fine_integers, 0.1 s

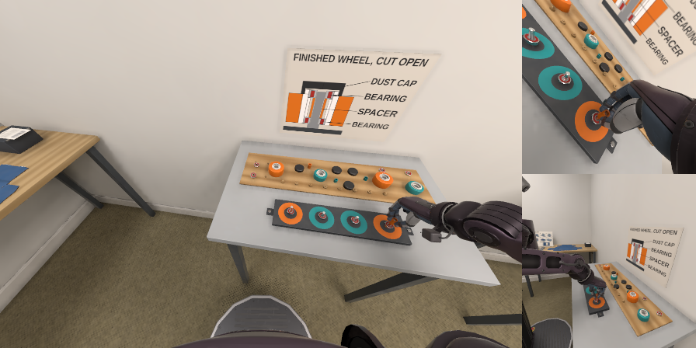R 354 -376 911, 0 0 -100, 100 9 0, 2, tips 12 30 104, 21 48 105, 5 43 105, -8 36 47, -18 35 43. Base. Camera 128 -3 1362, 66 1 -75, 1 -100 0
35387,-37561,91093,21184,23180,-12,245,1241,3038,10394,2147,4757,10548,464,4328,10458,-838,3570,4728,-1828,3541,4283,0,0,0

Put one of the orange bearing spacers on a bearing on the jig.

35364,-37474,90069,21189,23165,-10,0,1473,4353,9874,1793,3574,10072,462,4228,10364,-854,3503,4696,-1800,3546,4286,-11,-10,-1
